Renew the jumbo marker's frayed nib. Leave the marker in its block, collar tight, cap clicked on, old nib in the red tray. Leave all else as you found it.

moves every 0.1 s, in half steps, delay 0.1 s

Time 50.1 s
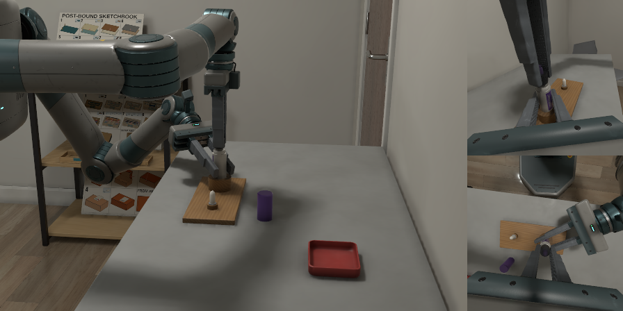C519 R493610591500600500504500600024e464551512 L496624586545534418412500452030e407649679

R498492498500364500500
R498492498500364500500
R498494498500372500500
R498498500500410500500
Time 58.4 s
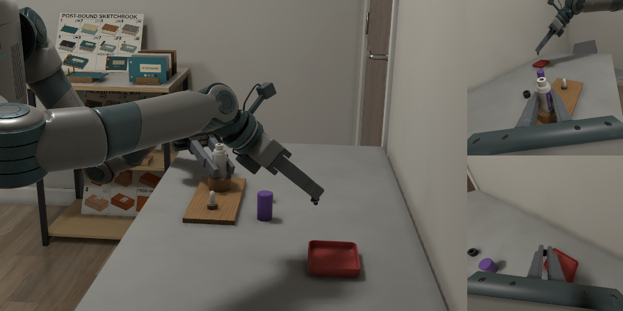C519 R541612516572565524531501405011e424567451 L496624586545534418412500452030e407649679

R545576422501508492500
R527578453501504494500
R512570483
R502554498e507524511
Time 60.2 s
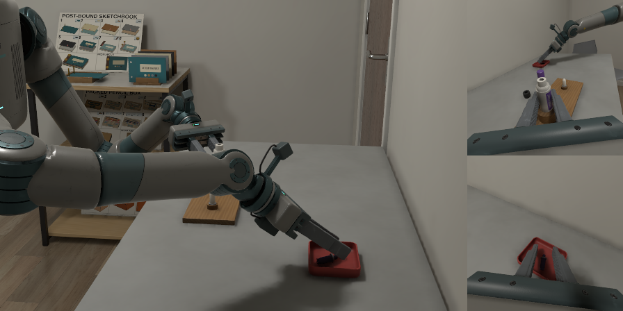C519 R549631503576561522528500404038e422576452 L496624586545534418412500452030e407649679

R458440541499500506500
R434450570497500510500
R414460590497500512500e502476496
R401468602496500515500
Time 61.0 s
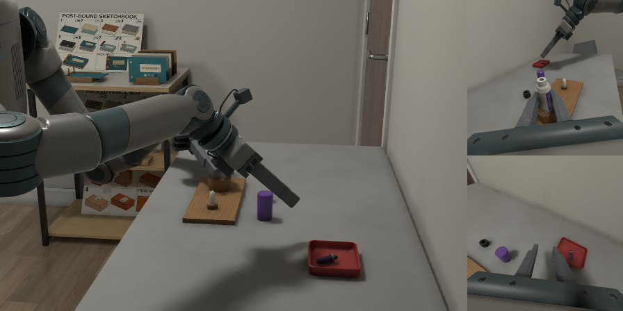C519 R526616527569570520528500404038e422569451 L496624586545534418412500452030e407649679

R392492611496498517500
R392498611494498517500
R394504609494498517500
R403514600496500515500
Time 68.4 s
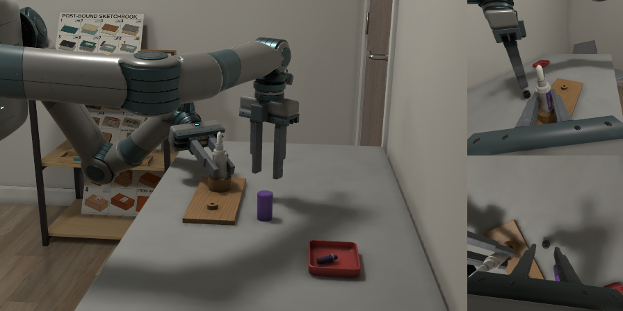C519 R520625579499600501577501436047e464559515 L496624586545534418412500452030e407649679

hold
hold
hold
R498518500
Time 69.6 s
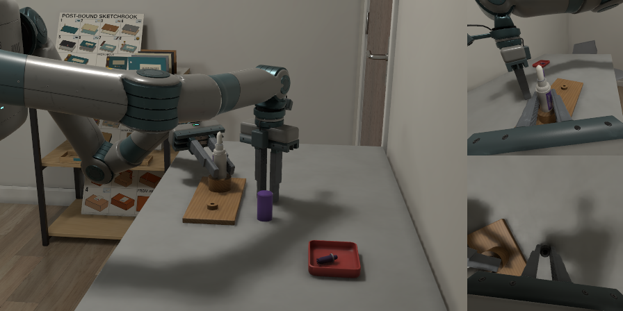C519 R521638579500600500577500436024e464566516 L496624586545534418412500452030e407649679

R498496500
R498484500
R496466500500494500500
R488444503500466500500
R479430508500434500500
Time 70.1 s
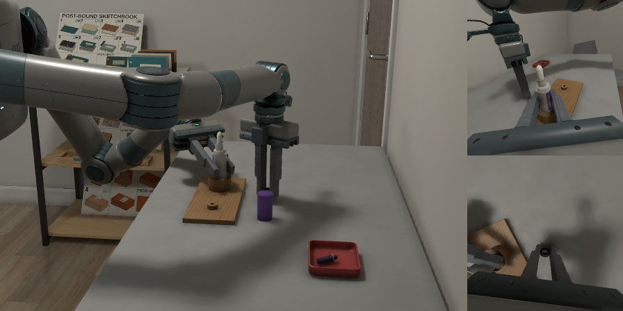C519 R521635579500600500579500438024e464565516 L496624586545534418412500452030e407649679

R471424511500404500500
R465430514498388500500
R465436514498382500500
R463442514498380502500
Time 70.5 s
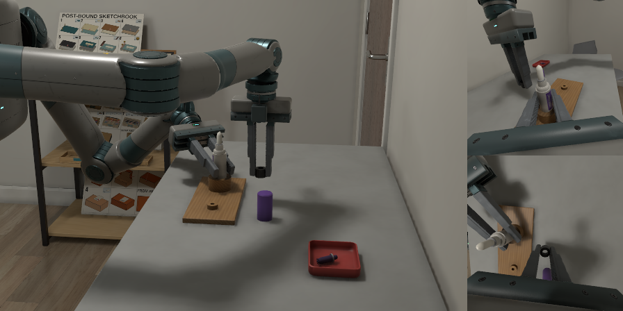C519 R516623581501600500600499491024e464558514 L496624586545534418412500452030e407649679

R463444514500380502500
R463446514500378502500
R461448514500378502500
R462450516500378502500
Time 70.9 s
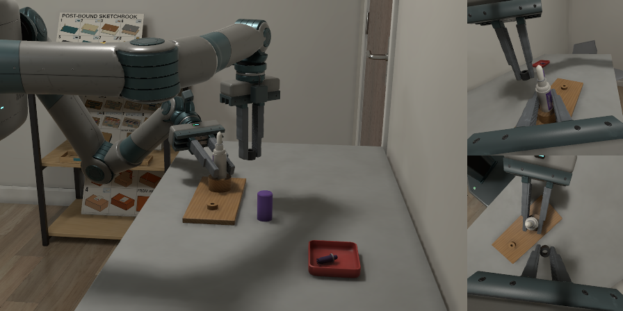C519 R510613584500600500580500560024e464552512 L496624586545534418412500452030e407649679

R464452516500380502500
R463454514500380500500
R463456514500378500500
R463458514500378500500
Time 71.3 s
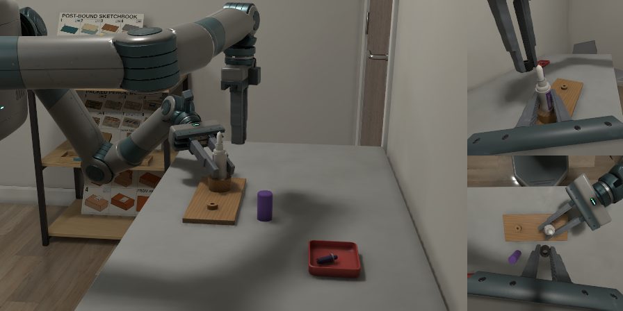C519 R504605587500600500519500598024e464548512 L496624586545534418412500452030e407649679

R463460514498378500500
R463464514498380500500
R464470516500382500500
R465478514500388502500
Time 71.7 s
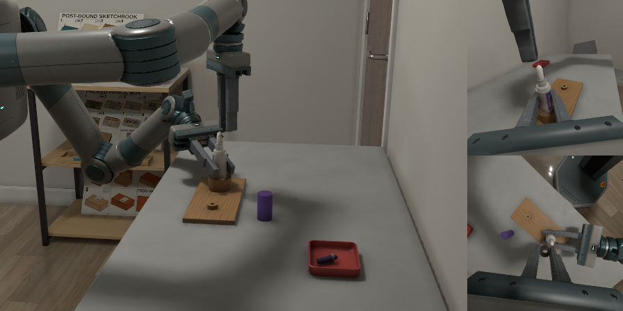C519 R498599589500600500448501585024e463545513 L496624586545534418412500452030e407649679

R473498511500414502500
R483516506500444500500
R492518503500474500500
R496510500500490500500
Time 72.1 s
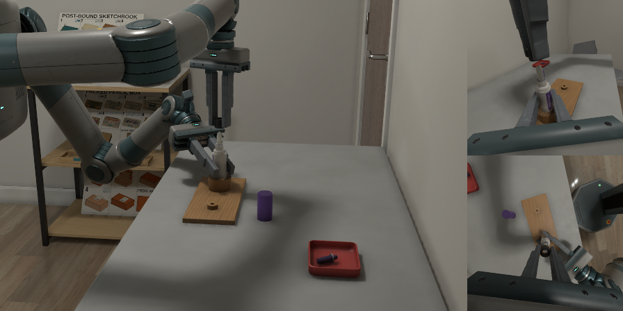C519 R493599591500600500414500551024e464545513 L496624586545534418412500452030e407649679

hold
hold
hold
R498510498500498500500
R498522498500496500500
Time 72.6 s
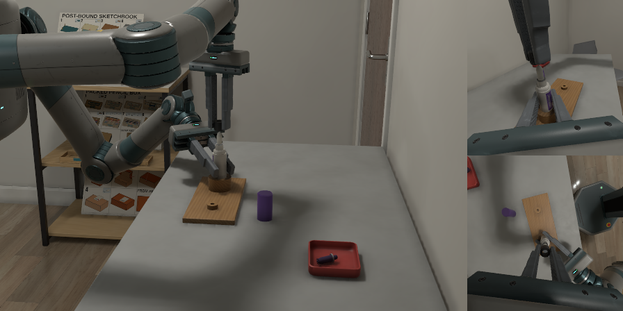C519 R493600591500600500413500549024e464546513 L496624586545534418412500452030e407649679

R500534498
R500538498500498498500
R498534498
R498528498
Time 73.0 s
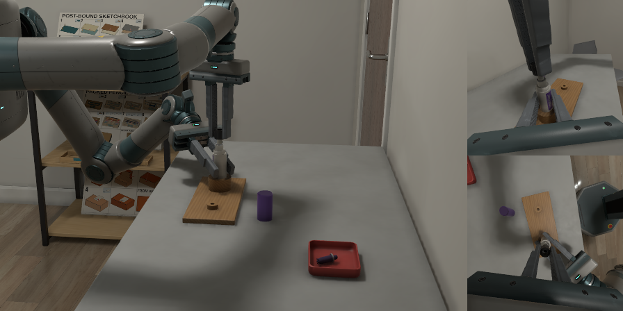C519 R493606591500600500412500547024e464549513 L496624586545534418412500452030e407649679

R498522500
R498518500500508500500
R498512500500546500500
R498504500500590500500
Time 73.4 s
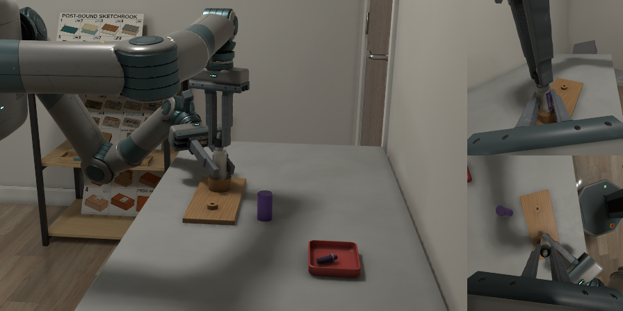C519 R493610591500600500413500550024e464552512 L496624586545534418412500452030e407649679

R498500500502622500500
R498500500502632500500
R498500500502636500500
R500500500500636500500
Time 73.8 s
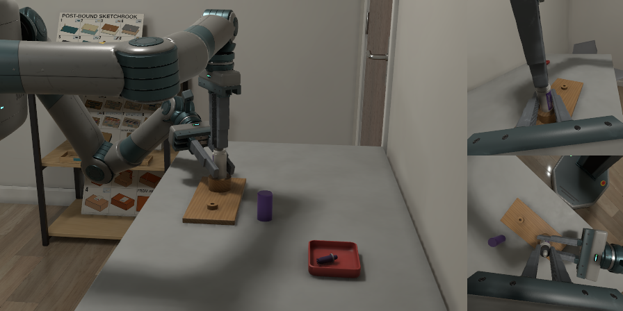C519 R493610591500600500466500594024e464552512 L496624586545534418412500452030e407649679

R500500500500636500500
R500500500500636498500
R498500500500638498500
R498500500500638498500
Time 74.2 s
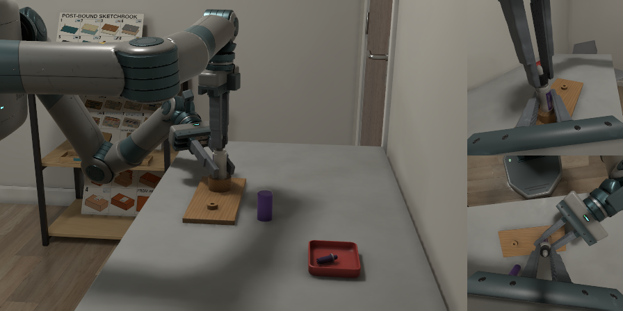C519 R493610591500600500547500588024e464552512 L496624586545534418412500452030e407649679

R500500500500636498500
R500500500502636500500
R500500498502636500500
R500500498500638498500
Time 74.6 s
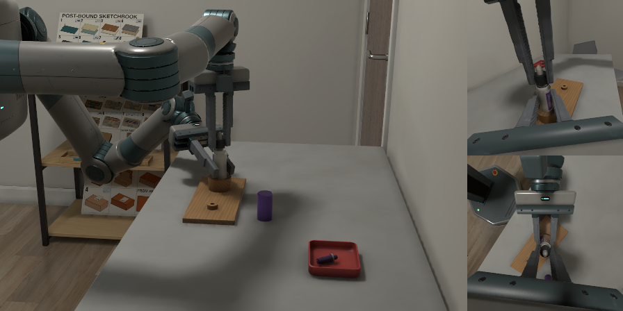C519 R493610591500600500597500525024e464552513 L496624586545534418412500452030e407649679

R500500498500638498500
R498500500500638500500e500494502
R500500498500636500500
R500500498500636500500
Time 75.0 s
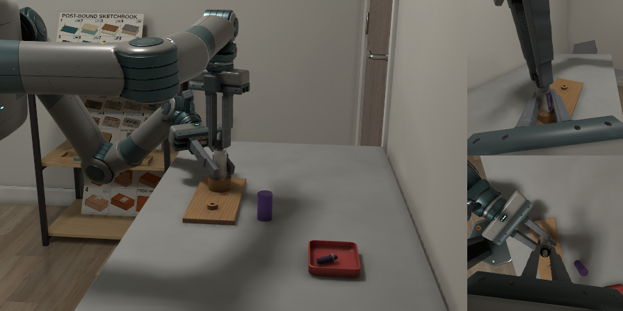C519 R493610591500600500583500445024e464552512 L496624586545534418412500452030e407649679

R498500498500636500500
R498500498500638500500
R498500498500636500500
R498500498500636500500
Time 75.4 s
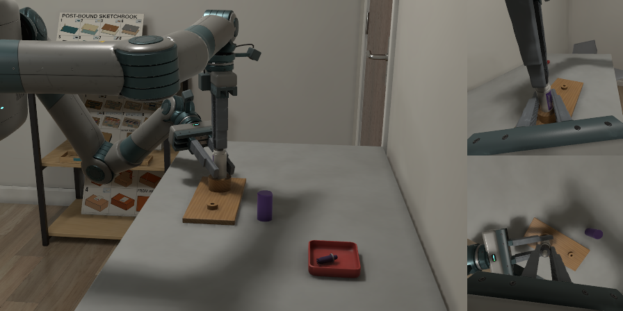C519 R493610591500600500516500401024e464551512 L496624586545534418412500452030e407649679

R498500500500636500500
R498500500500638500500
R498500500500638500500
R498500500500638500500
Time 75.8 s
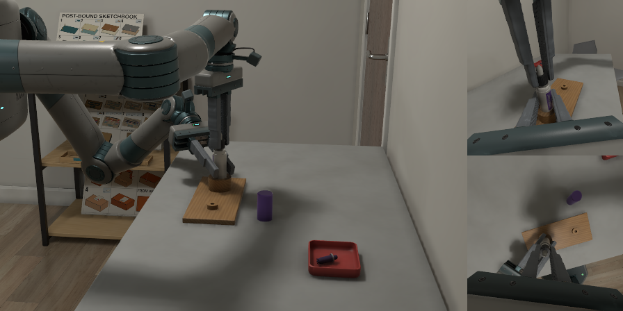C519 R493610591500600500438500422024e464551512 L496624586545534418412500452030e407649679

R498500500500636500500
R498500500500628500500
R498500500500590500500
R498500500500548500500
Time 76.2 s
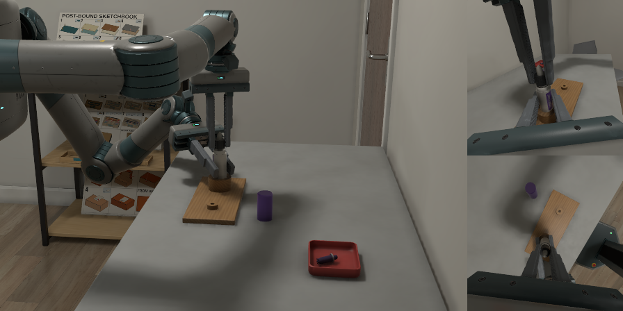C519 R493610591500600500401500490024e464551512 L496624586545534418412500452030e407649679

hold
hold
hold
R498500500500452500511
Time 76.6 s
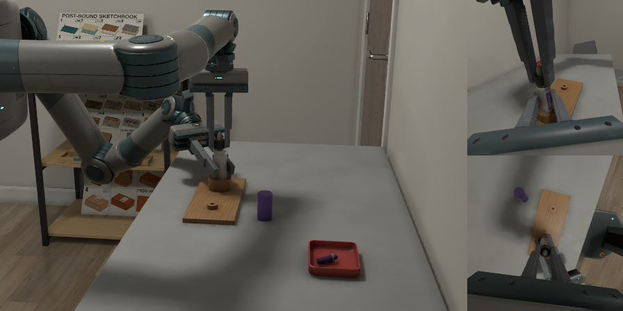C519 R493610591500600499400500503024e464551512 L496624586545534418412500452030e407649679

R498500500500406500500
R498500500500374500500
R500498498500366500500
R500498498500364500500
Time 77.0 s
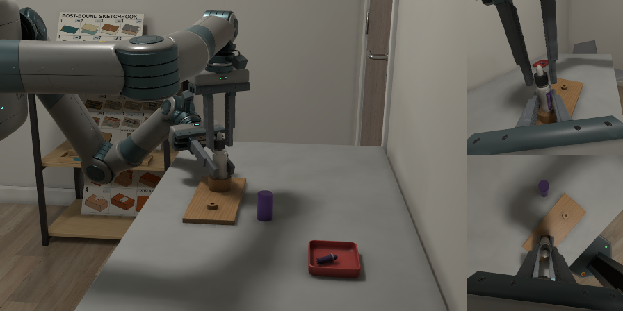C519 R493611591500600499413500451035e464551512 L496624586545534418412500452030e407649679

R498498498500364500500
R498498500500364500500
R498498500500364500500
R498498500500364500500
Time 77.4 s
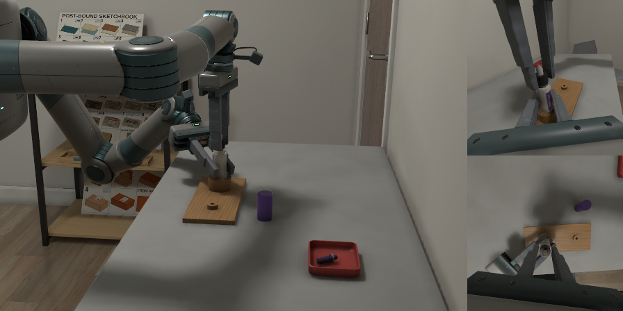C519 R493611591500600500477500403035e464552512 L496624586545534418412500452030e407649679

R498498500500362500500
R498500498500362500500
R498500498500364500500
R498500498500364500500
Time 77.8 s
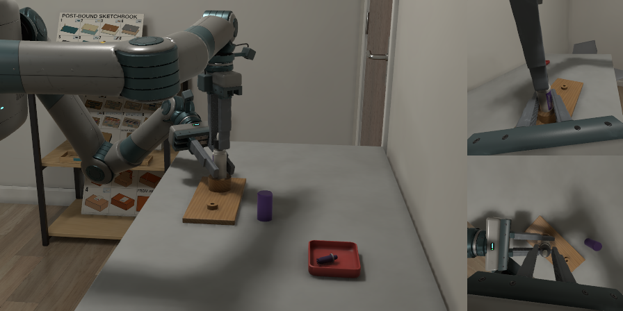C519 R493611591500600500557500418035e464552512 L496624586545534418412500452030e407649679

R498498500500364500500
R498498500500362500500
R498498500500364500500
R498498500500364500500
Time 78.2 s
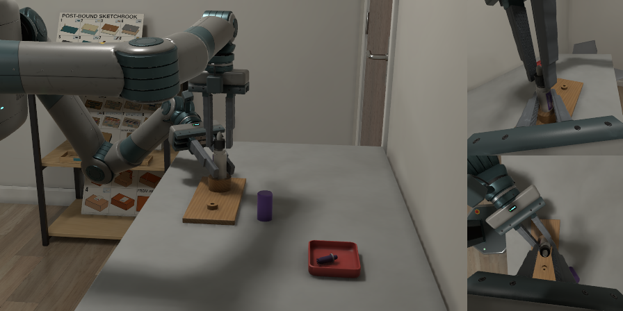C519 R493611591501600500599499486035e464552512 L496624586545534418412500452030e407649679

R498498498498364500500
R500498498498362500500
R500498500498362500500
R498498500500364500500
